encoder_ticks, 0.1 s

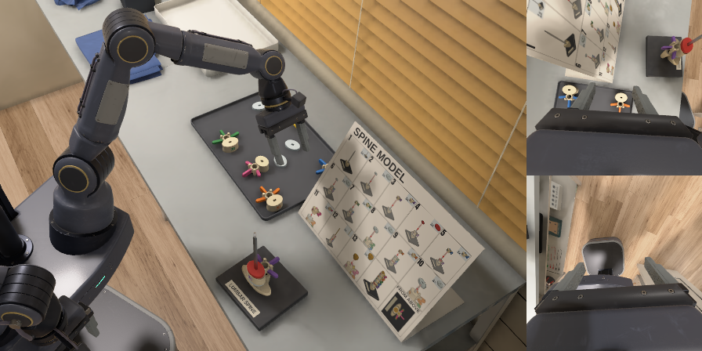R joints -20 8 3 104 -19 77 29, 370 -151 1042, 0 0 -100, 0 -100 0, 110. L joints 22 15 -30 86 28 60 93, 433 513 987, 46 -20 -87, -39 -92 1, 68. Torso joints 467. Base. Camera 866 -298 1981, -35 55 -76, 85 53 -1
1818,2139,2085,3236,1828,2920,2383,110,2299,2220,1705,3030,2365,2727,3103,68,467,0,0,2048

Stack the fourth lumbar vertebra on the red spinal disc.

1817,2139,2085,3236,1828,2921,2384,110,2375,2319,1713,2940,2433,2747,3037,68,467,0,0,2048
